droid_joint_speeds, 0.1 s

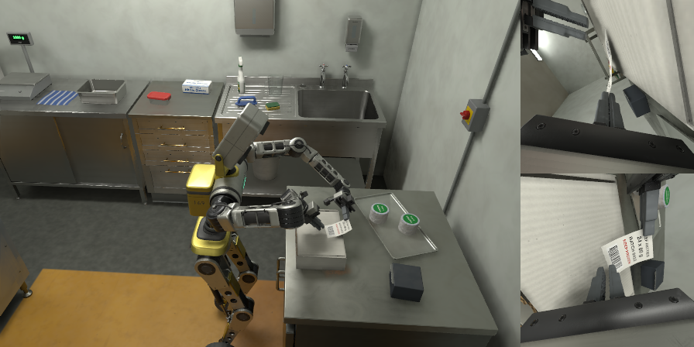R joints 114 20 -118 124 -125 73 23, 448 -51 111, 67 1 -74, 74 1 67, 8. L joints 91 21 -127 58 -146 -60 -72, 565 -4 124, 3 -100 -9, 64 9 -77, 0. Torso joints 437. Base. Camera 301 -1320 1308, -7 81 -59, 100 9 0

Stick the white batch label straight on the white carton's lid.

[-0.14, -0.06, -0.12, -0.05, -0.19, -0.04, 0.11, 0.92, 0.16, 0.32, 0.19, 0.69, -0.15, 0.59, -1.04, 1.00, 0.000, 0.000, 0.000, 0.00]
